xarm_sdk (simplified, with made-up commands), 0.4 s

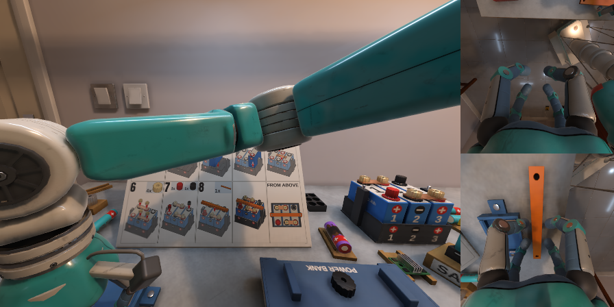R 344 30 30, 0 0 -100, -16 99 0, 38, tips 0 -26 123, 25 0 123, 0 26 123, -25 0 123. L 354 302 284, 0 0 -100, 22 -97 0, 32, tips 0 23 123, 23 0 123, 0 -23 123, -23 0 123. Base. Head -32 14. Camera 156 -49 280, 83 -51 -25, -52 -85 0
right.set_servo_cartesian([344.2, 30.0, 29.5, -179.9, 0.3, -170.6])
right.set_gripper_position(256)
right.move_thumb(0.0, -25.9, 123.2)
right.move_index(25.1, 0.0, 122.9)
right.move_middle(0.0, 25.5, 123.0)
right.move_ring(-25.4, 0.0, 123.0)
left.set_servo_cartesian([354.2, 302.4, 284.2, -180.0, -0.2, 12.9])
left.set_gripper_position(219)
left.move_thumb(0.0, 23.0, 122.9)
left.move_index(23.2, 0.0, 122.8)
left.move_middle(0.0, -22.9, 123.1)
left.move_ring(-22.8, 0.0, 122.7)
base.move(0.0, 0.0, 0.0)
head.move(-31.6, 14.3)

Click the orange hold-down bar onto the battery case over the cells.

right.set_servo_cartesian([344.4, 29.7, 13.1, -179.9, 0.3, -170.6])
right.set_gripper_position(265)
right.move_thumb(0.0, -26.4, 123.3)
right.move_index(26.0, 0.0, 123.1)
right.move_middle(0.0, 26.5, 123.0)
right.move_ring(-26.3, 0.0, 123.2)
left.set_servo_cartesian([354.3, 302.7, 284.0, -180.0, -0.2, 12.9])
left.set_gripper_position(216)
left.move_thumb(0.0, 23.0, 122.8)
left.move_index(22.6, 0.0, 122.2)
left.move_middle(0.0, -23.1, 122.5)
left.move_ring(-22.2, 0.0, 122.1)
